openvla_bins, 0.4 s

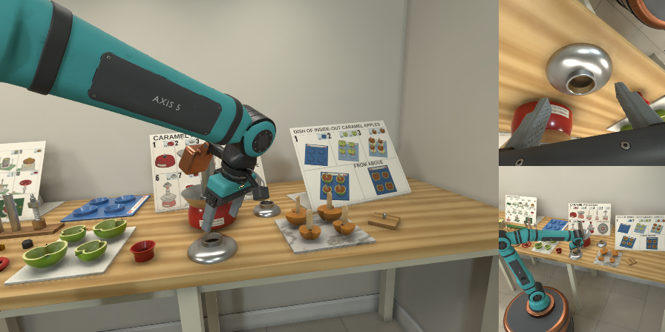R -66 122 596, -29 85 44, -59 20 -78, 82. Base. Camera 337, -6 -98 -21

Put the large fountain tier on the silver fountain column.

124 131 132 135 125 137 191 128 128 128
